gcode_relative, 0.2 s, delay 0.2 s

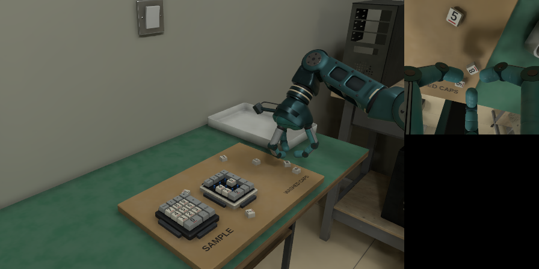R 382 -153 910, 0 0 -100, -61 -79 0, 27, tips 0 -22 136, 19 11 136, -19 11 136. Base. Camera 361 683 1350, 27 -86 -43, -95 -30 0

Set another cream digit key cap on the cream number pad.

G91 G1 X0.1 Y0.1 Z-8.1 A0.0 B0.0 C0.0 S23.4
M100 (thumb) 0.0 1.9 -0.5
M100 (index) -2.3 -1.6 -0.6
M100 (middle) 1.7 -1.2 -0.9
